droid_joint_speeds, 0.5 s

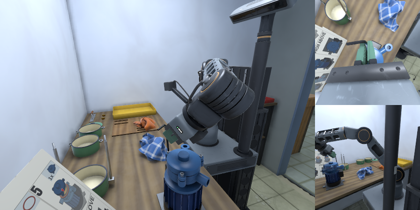R joints -59 31 66 -38 104 108, 396 346 247, 34 -60 -72, -80 -59 11, 5. Torso joints 377. Base. Camera 510 679 445, -21 -93 -30, -97 23 -2

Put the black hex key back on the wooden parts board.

[0.24, -0.46, 0.56, 0.14, -0.59, -0.48, 1.00, 0.000, 0.000, 0.000, 0.000]
